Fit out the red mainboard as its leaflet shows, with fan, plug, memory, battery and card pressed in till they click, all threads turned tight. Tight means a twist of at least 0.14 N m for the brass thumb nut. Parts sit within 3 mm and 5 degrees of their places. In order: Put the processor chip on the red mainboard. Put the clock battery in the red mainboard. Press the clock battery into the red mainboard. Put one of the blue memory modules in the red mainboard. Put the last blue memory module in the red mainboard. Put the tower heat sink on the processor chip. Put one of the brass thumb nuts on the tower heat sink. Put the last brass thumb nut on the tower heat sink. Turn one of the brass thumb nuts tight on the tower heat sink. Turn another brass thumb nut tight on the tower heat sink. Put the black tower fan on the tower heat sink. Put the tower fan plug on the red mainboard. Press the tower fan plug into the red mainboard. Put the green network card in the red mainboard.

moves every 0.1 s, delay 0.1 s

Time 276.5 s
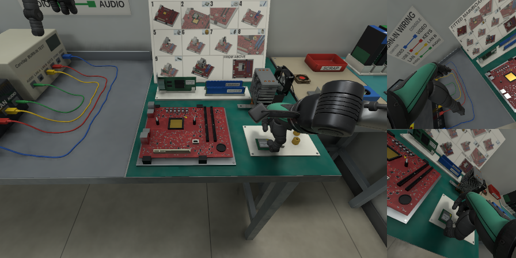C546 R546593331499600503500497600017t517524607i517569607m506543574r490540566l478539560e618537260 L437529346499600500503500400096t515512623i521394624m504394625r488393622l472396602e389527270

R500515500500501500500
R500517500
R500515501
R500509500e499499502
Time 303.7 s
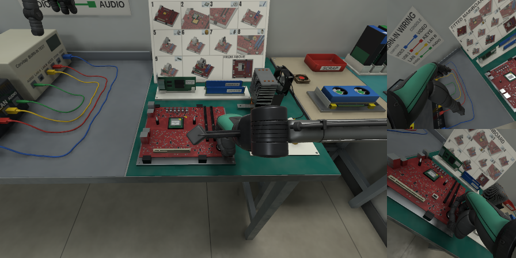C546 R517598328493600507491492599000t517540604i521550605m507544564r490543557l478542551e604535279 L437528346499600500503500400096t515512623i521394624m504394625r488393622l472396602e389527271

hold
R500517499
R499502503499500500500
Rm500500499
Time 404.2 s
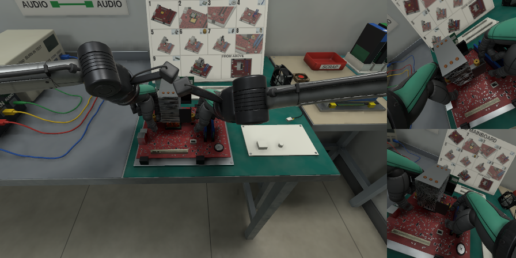C546 R501589339465593510503491600013t515529624i514571626m506543574r490541566l479539559e592519284 L473589341513599493498493400015t515472624i517427627m506456575r490460566l479461560e391529275

R493499493i500498500 L486501491i499524493
R503498496i498509503 L489502492i499527492
R508498499i497511503e508498494 L494502495i499523493
R513499504i498508502e508496493 L511499501i498494502
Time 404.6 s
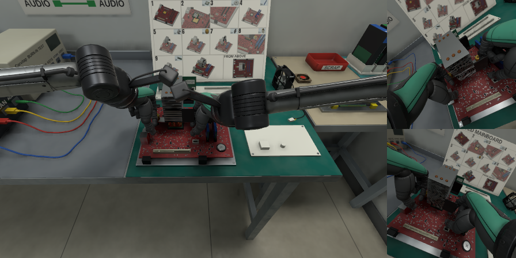C546 R500589337464593508499491600006t515529624i517558624m506543574r490541566l479539559e594520284 L472589338513599493500493400005t515472624i517447622m506456575r490460566l479461560e392529274

R517501510e509499493 L517500508i497486505
R513501514i500501500 L513500514i498487504
R504499515 L504499516i499493502
R494499509 L495500510
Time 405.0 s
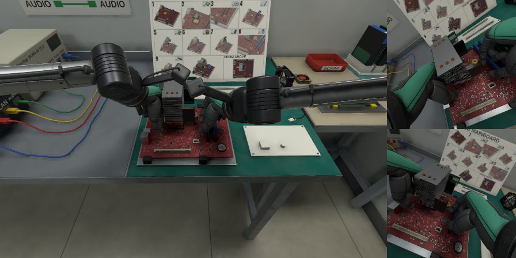C546 R505589340464593508499491600010t515529624i515564626m506543574r490541566l479539559e597519281 L477589341512599493502492400009t515472624i515439625m506456575r490460566l479461560e397529279

R490499503 L492500503e498497498
R490499498 L490499499i500499500
R488499495i500502500 L488499498i499498500
R486499493 L487500497
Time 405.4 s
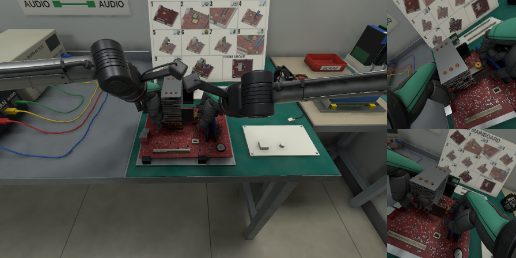C546 R503589343464593508499491600010t515529624i515564625m506543574r490541566l479539559e595519283 L475589344513599493501492400011t515472624i516436625m506456575r490460566l479461560e396529278

R484499492 L486500497i498499500
R484499491i500499500 L486500496
R484499491i501497500 L486500496i497502499
R484499491i501495500 L486500495i496504499
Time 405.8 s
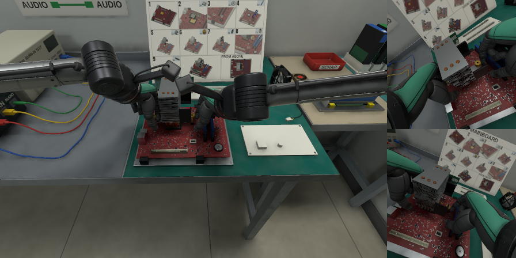C546 R501589341465593509501491600012t515529624i514569626m506543574r490541566l479539559e592519284 L473589342513599493500493400013t515472624i518431626m506456575r490460566l479461560e393529276

R484499491i502493499e496498502 L487501495i495507498
R484499490i502490499e495497502 L486501495i495510498
R484500490i502488498 L486501494i495513497
R484500489i503485498 L486501493i495515497
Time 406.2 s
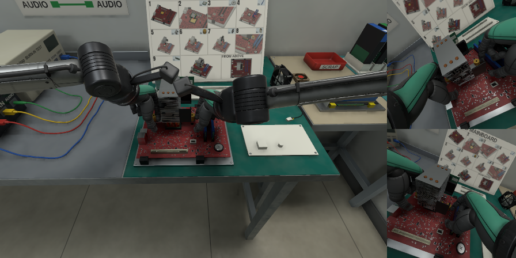C546 R501588339465593509503491600014t515529624i514574627m506543574r490541566l479539559e592518284 L473589340513599493499493400016t515472624i518426627m506456575r490460566l479461560e391529275

R486500489i503483497 L487501492i496518496
R490499490i504481496 L490501493i496522495
R501500497i501493498 L495502495i497524494
R512499504i499504501 L500502500i498525494
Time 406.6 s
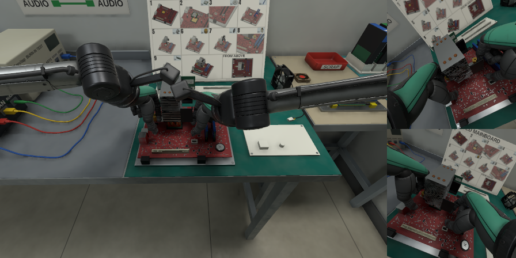C546 R499588337464593508500491600007t515529624i517559624m506543574r490541566l479539559e593518283 L475588339514599493498493400017t515472624i517424627m506456575r490460566l479461560e392529275

R515499508i498507502 L505502504
R510499513i499506501 L509499511i498496501
R505500516 L505500515i498489503e510497508
R500500510 L501500511i498489503
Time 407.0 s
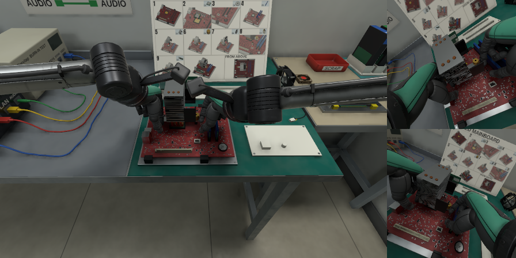C546 R505588340464593508499491600009t515529624i515563625m506543574r490541566l479539559e598519282 L477589341513599493501493400006t515472624i517446622m506456575r490460566l479461560e397529279

R499499503 L500499504
hold
hold
hold
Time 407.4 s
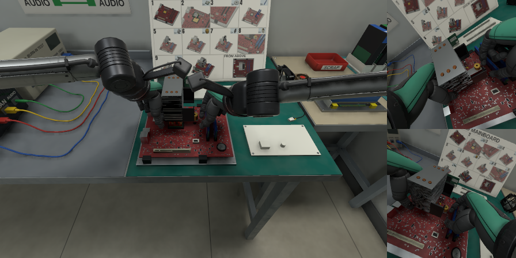C546 R505588343464593508499491600010t515529624i516564625m506543574r490541566l479539559e597519282 L478589344512599493502492400011t515472624i515436625m506456575r490460566l479461560e398528279

hold
R496500500 L496500500t499500500
R491500499e492497505 L492500500
R489500498 L490500499
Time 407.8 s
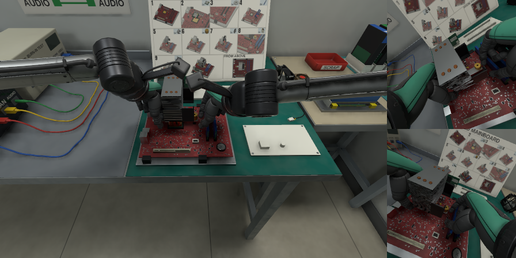C546 R503588343464593508499491600009t515529624i515564625m506543574r490541566l479539559e595519283 L476589344513599493502493400011t515472624i515436625m506456575r490460566l479461560e397528279

R488499495 L488500498
R486499493i500501501 L486500497i499499500
R484499492 L486500496
R484499491 L486500496
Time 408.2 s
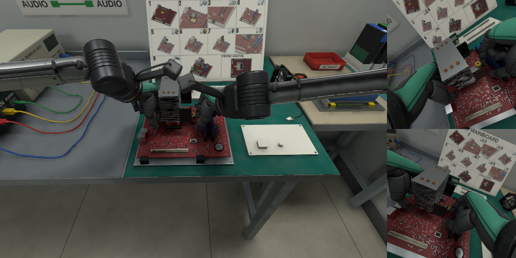C546 R501588342465593509501491600011t515529624i515567626m506543574r490541566l479539559e593519284 L474589343513599493500493400012t515472624i517433626m506456575r490460566l479461560e394529277

R484500490i501497499 L486501496i498503499
R484500491i501494499 L486501496i497506499
R484500491i502492499 L487501496i496508498
Ri502489498 L487501497i495511498
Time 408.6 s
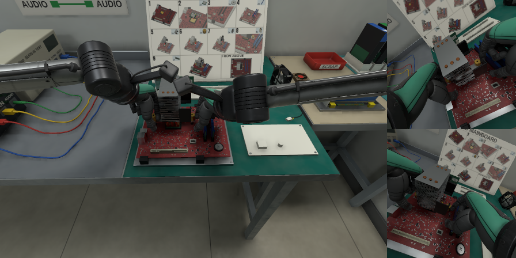C546 R501588340465593509502491600014t515529624i514572626m506543574r490541566l479539559e592519284 L473588341513599493499493400015t515472624i519427627m506456575r490460566l479461560e392529275

Ri503487498 Li495513497
Ri503485497 Li496515497
Ri503484497 Li496517496
Ri503482496 Li496518496
R483500491i504481496 L485501496i496520495
R484500489i504480495 L485501493i497521494
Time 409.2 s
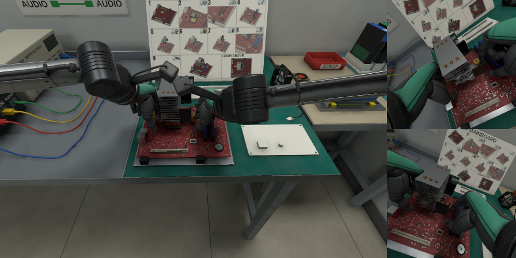C546 R501588340465593510503491600013t515529624i514572626m506543574r490541566l479539559e592519284 L473588341513599493498493400015t515472624i517427627m506456575r490460566l479461560e391529275

R485499488i504481495 L485501491i498523494
R495499493i500501500 L486501491i498524493
R503498496i498510503 L489502493i498527492
R508499499i497511503 L496501496i499520494
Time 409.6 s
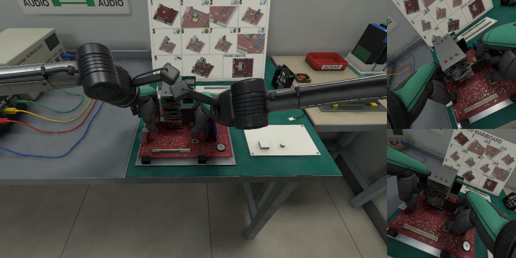C546 R499588336464593508499491600006t515529624i517556623m506543574r490541566l479539559e593519284 L473589339512599493499493400007t515472624i516442623m506456575r490460566l479461560e392529275

R513500505e509498493 L512499501i497493502
R517501510i499503501e508496493 L517500507i497486505
R512500514e503497497 L512500513i498487504
R503500515e498501502 L503500516
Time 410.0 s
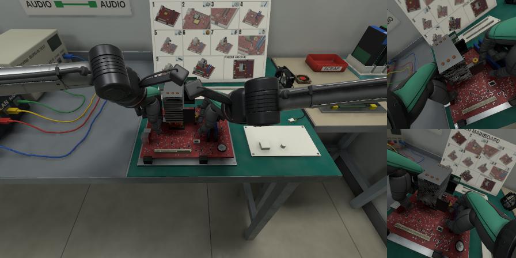C546 R504589340464593508499491600010t515529624i515565625m506543574r490541566l479539559e597519282 L477589340512599493502493400009t514471624i516440625m506456575r490460566l479461560e395529277

R494499510 L495500511
R491499503 L492499504t501500500
R490499498 L490499499i500498500
R488499495 L488499498i499497500
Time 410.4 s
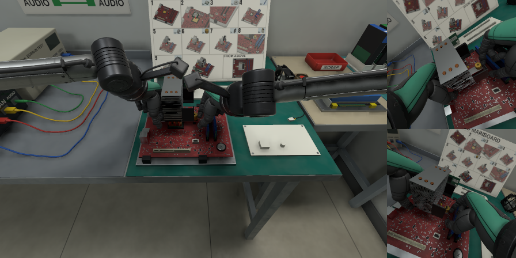C546 R503588343464593508499491600010t515529624i515565626m506543574r490541566l479539559e595519283 L476589344513599493501492400010t515471624i516437625m506456575r490460566l479461560e397529279

R486499493 L486500497e493497493
R484499492 L485500497i498498500
R484499491i501497499 L485501496
R484499490i501495499 L486501497i496499500
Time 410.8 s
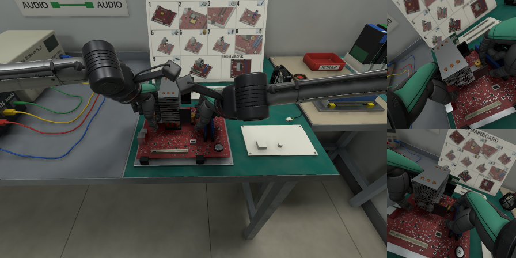C546 R501589342465593509501491600012t515529624i514570626m506543574r490541566l479539559e592519284 L473589342513599493500493400012t515472624i518434626m506456575r490460566l479461560e393529277

R484499490i502492498 L486501496
R484499490i502489498 L486502495i495503499
R484499490i503486497 L486502495i495505499
R484499490i503483497 L486502495i495508498
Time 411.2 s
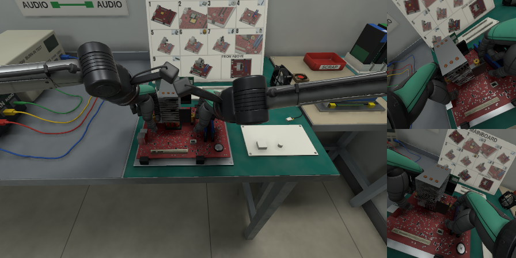C546 R501589340465593509503491600015t515529624i513575626m506543574r490541566l479539559e592519284 L473589340513599493499493400015t515472624i518428627m506456575r490460566l479461560e392529275

R484499489i504480497 L486502494i495511498
R486499488i504477496 L487502493i495513497
R490499489i504474495 L490502493i495516496
R495499492i505471494 L495502495i497514496
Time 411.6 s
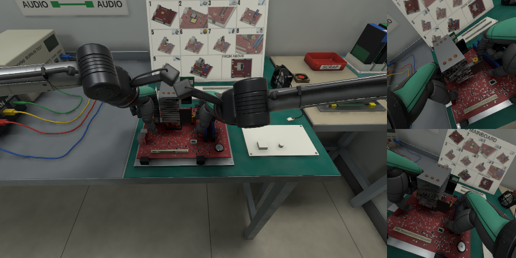C546 R501589338465593510503491600017t515529624i513578627m506543574r490541566l479539559e593519283 L472589339512599493500493400010t515472624i515436625m506456575r490460566l479461560e391529274

R500499496i506468493e508498494 L509500500i499501499
R505499501i506466491 L515499506i499496501
R505499507i504476492 L510499511i499494502
R504500514i498509503 L504500515
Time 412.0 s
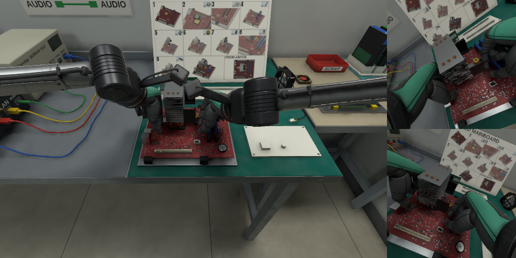C546 R504589340464593508500491600001t515529624i519547620m506543574r490541566l479539559e597519282 L477589341512599493502493400009t515471624i515438625m506456575r490460566l479461560e396529278

R501500511i497517506 L501500511
Ri497516505 L500500504
hold
Li500498500
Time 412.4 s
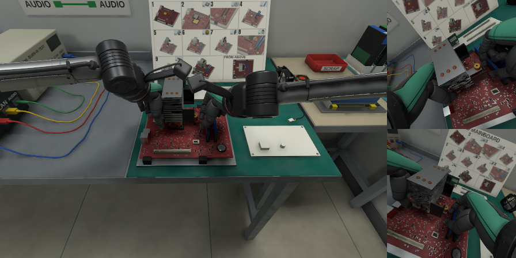C546 R505589343464593507499491600009t515529624i516563625m506543574r490541566l479539559e597519282 L478589344512599493502492400010t515471624i515437625m506456575r490460566l479461560e398529279

Li500498500
L500500500
R498501499 L498499500i500499500
R493501499 L494498501501500499500t499500500
R489501498 L490498500
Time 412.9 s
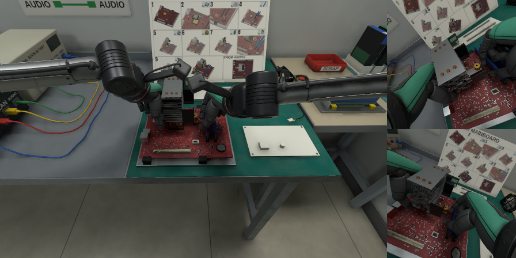C546 R505589343464593508499491600010t515529624i516564625m506543574r490541566l479539559e597520282 L477589344513599493502493400011t515471624i515435625m506456575r490460566l479461560e398530279

R488500496 L488499498i499500500
R486500493499499500500 L487499497
R484500492e491496505 L486500497
R484500492i500499500 L485500498t501500500
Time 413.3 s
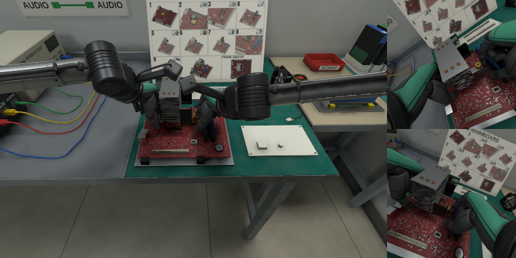C546 R501589342465593508500492600011t515529624i515566625m506543574r490541566l479539559e593520284 L474589343513599494500494400012t514472624i516433626m506456575r490460566l479461560e394530277

Li498504499
Ri501496500 L487501500i497505499
Ri501494500 Li496506499
hold
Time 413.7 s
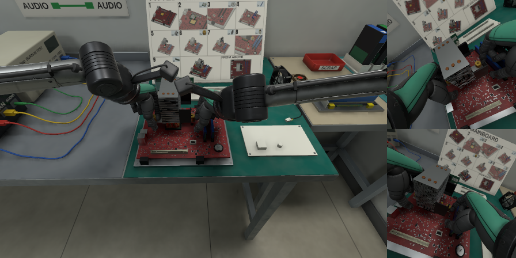C546 R501589341465593508502492600012t515529624i514569626m506543574r490541566l479539559e591519285 L473589343514599494499494400013t515471624i518431626m506456575r490460566l479461560e392530276

R483501495i502493499 L486501500i496508498
R482501492500496501500i502492498 L485501498
R482501490 L484501496i495509497
R482501490i502490498 L484501495i495511497
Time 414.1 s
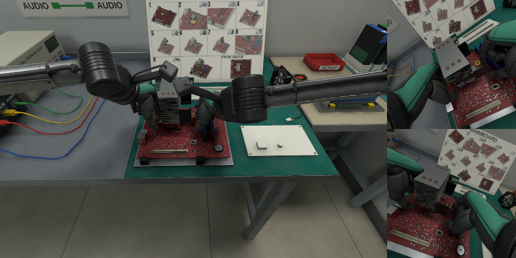C546 R501589341466593509503491600013t515529624i514570626m506543574r490541566l479539559e591519284 L473589342514599494499494400014t515471624i518430627m506456575r490460566l479461560e391530275

R482501491i503487498 L484501496i495513496
Ri503485497 Li496516496
R483501492i503484497 Li497518495
Ri503482496 Li498519495
Ri504481496 Li498520494
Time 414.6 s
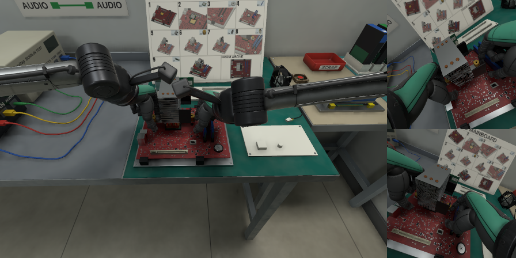C546 R500589340466593510503491600014t515529624i514572626m506543574r490541566l479539559e591519284 L473589341514599494498494400015t515472624i517427627m506456575r490460566l479461560e391530275

R483501491i504480495 L484501496i498521494e497496497
R486500491i502488497 L484501493i499522493e496496496
R495499494i499506502 L483501493i498525493e495498495
R498498496i498511503 Li498528492e496499496
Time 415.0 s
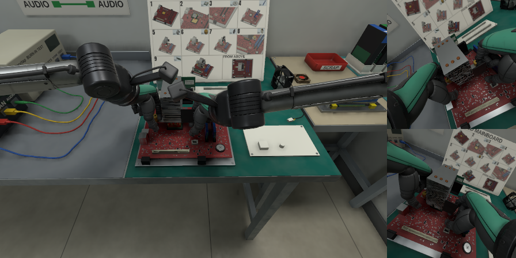C546 R498590337464593507499492600004t515529624i518553622m506543574r490541566l479539559e592519284 L474588340515599494497494400016t515472624i518425627m506456575r490460566l479461560e392529274

Ri498510502 Li499531491
Li499532491
Li500534490
Li501535489
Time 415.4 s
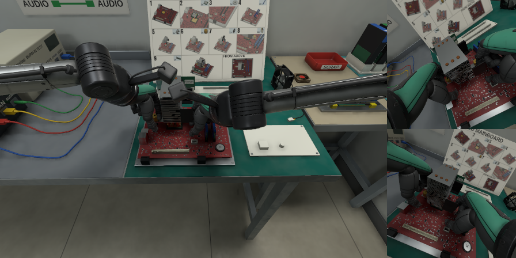C546 R498589337464593507499492600009t515529624i516563625m506543574r490541566l479539559e592519284 L474588340515599494497494400016t515472624i518425627m506456575r490460566l479461560e391529274

Li502536488
R495498496 L487500496i502517493
R496498497 Lt499500500i496485506
R499499499 Lt496501500i495478508
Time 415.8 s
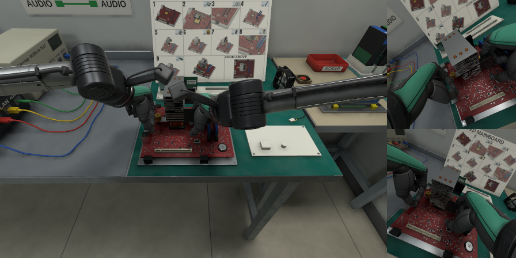C546 R498589337465593507499492600009t515529624i515564625m506543574r490541566l479539559e593519285 L471588340514599494501494400000t518470624i519459616m506456575r490460566l479461560e392529274

Lt496502500i497482506
Lt497501500
Lt497501500
hold
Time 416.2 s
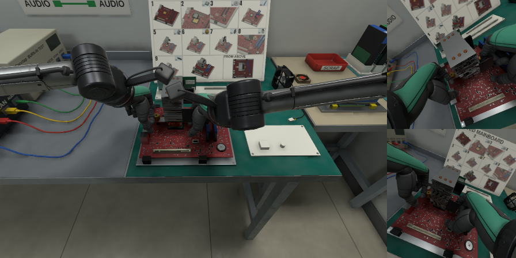C546 R497589336464593507499492600009t515529624i515564625m506543574r490541566l479539559e592519285 L471589340513599494502493400010t515471624i515437625m506456575r490460566l479461560e392529274

R503500499 L502500499
R508500498 L505500496t498502500
R512500498 L510500496
R516500500e512498491 L516499502t501501500
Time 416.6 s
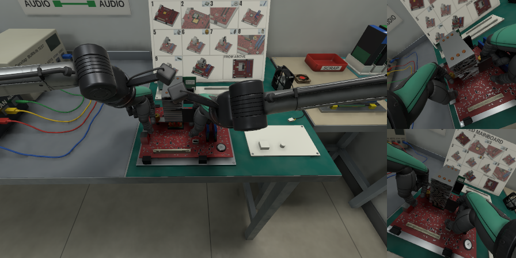C546 R499589336464593507499492600009t515529624i515564625m506543574r490541566l479539559e594519284 L472589339513599494502493400010t514471624i515436625m506456575r490460566l479461560e392529274

R514500502 L516499508t502499500
R507499502 L509500514
R502500501 L499500513
L492499508
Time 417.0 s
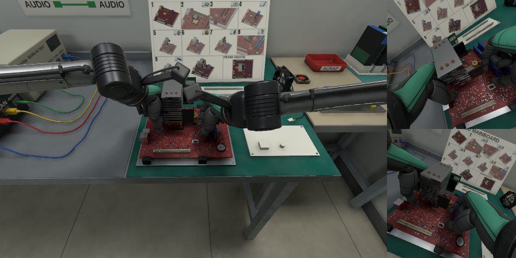C546 R504589336464593507499492600009t515529624i515564625m506543574r490541566l479539559e597519282 L477589342513599494502493400010t515472624i515436625m506456575r490460566l479461560e397529279

L489499501
L485499499i499497501
L481500497i498496501
L479501496i498496501
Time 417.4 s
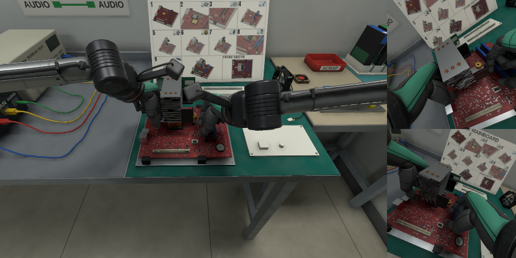C546 R503589337464593507499492600009t515529624i515564625m506543574r490541566l479539559e597519282 L474589343514599494500494400010t515471624i518437625m506456575r490460566l479461560e394530277

L479502493i496497500
L481502488500497501500
L486503487i493503498e492497492
L492504491i492509498
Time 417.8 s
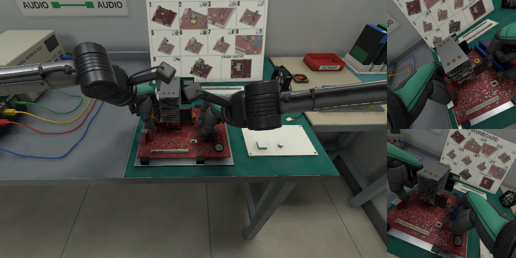C546 R503589337464593507499492600009t515529624i515564625m506543574r490541566l479539559e596519281 L473588340515599494498495400015t515471624i520426627m506456575r490460566l479461560e390530274

R497499499 L499503497i492516497
L506503504i493520496
L507503510i496522496
L507499515i499504499
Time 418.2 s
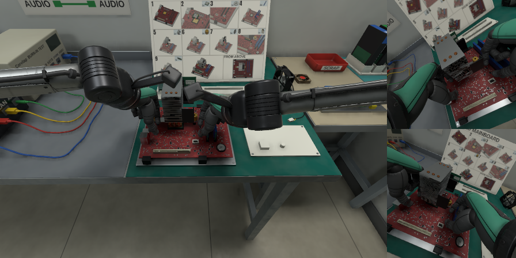C546 R504589336464593507499492600009t515529624i515564625m506543574r490541566l479539559e597519281 L475589339514599494500494400011t515471624i515434625m506456574r490460566l479461560e394529276

L501499514i499497501
L495499508i499495501
L489500502i499493501
L485500499i499494501
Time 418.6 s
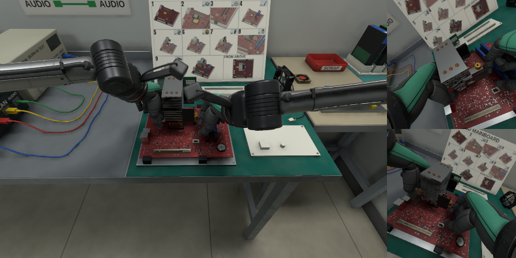C546 R504589336464593507499492600009t515529624i515564625m506543574r490541566l479539559e597519281 L476589344514599494501494400008t515471624i516440624m506456574r490460566l479461560e396529278

L481500497i498493501
L479501496i498493501
L479501493i496495501e489497489
L481502489
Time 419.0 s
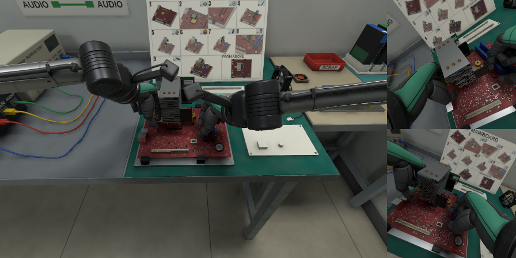C546 R503589336464593507499492600009t515529624i515564625m506543574r490541566l479539559e596519281 L473588342514599494499494400011t515471624i519435625m506456575r490460566l479461560e392530275

L486503488i493500500
L492503492i492507498
L499503497i492513497
L506503504i492518497
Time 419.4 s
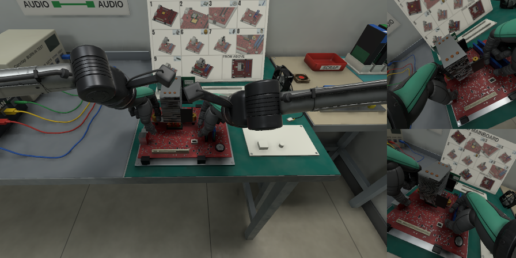C546 R503589336464593507499492600009t515529624i515564625m506543574r490541566l479539559e597519281 L474588338515599495498495400018t515471624i520420628m506456575r490460566l479461560e391529273

L507503509i495519496
L507500515i499507499
L502499515i500499500
L495499509
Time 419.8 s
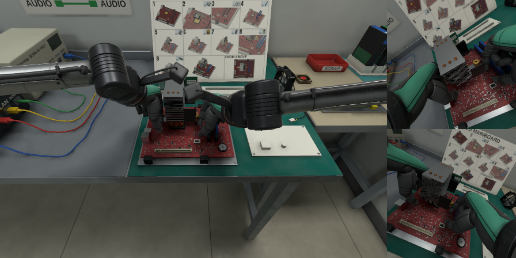C546 R504589336464593507499492600009t515529624i515564625m506543574r490541566l479539559e598519281 L477589342514599494501494400008t515471624i516440624m506456574r490460566l479461560e397529278

L488500502i499494501
L485500498i499494501e490497491
L482501497i498493501
L479501496i497493501
